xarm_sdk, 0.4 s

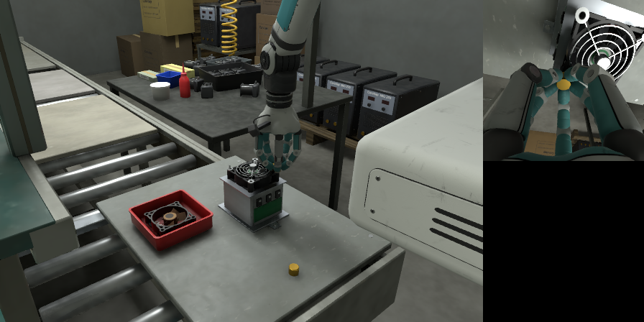R 588 -175 142, 0 0 -100, 72 -70 0, 16, tips 0 -16 146, 15 -5 147, 9 13 146, -9 13 146, -15 -5 147. Base. Camera 28 452 566, 66 -60 -44, -68 -73 -1
arm.set_servo_cartesian([588.4, -175.4, 142.5, 180.0, 0.0, 45.7])
arm.set_gripper_position(84)
arm.move_thumb(0.0, -15.7, 145.9)
arm.move_index(15.2, -5.2, 146.6)
arm.move_middle(9.2, 13.2, 146.0)
arm.move_ring(-9.0, 12.8, 146.3)
arm.move_little(-15.0, -4.8, 146.8)
base.move(0.0, 0.0, 0.0)

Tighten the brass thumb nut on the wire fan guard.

arm.set_servo_cartesian([588.2, -175.4, 143.5, 180.1, 0.2, -2.8])
arm.set_gripper_position(5)
arm.move_thumb(0.0, -8.9, 142.3)
arm.move_index(3.2, 0.3, 139.6)
arm.move_middle(2.9, 4.0, 140.3)
arm.move_ring(-2.6, 1.9, 139.5)
arm.move_little(-1.9, -1.6, 139.4)
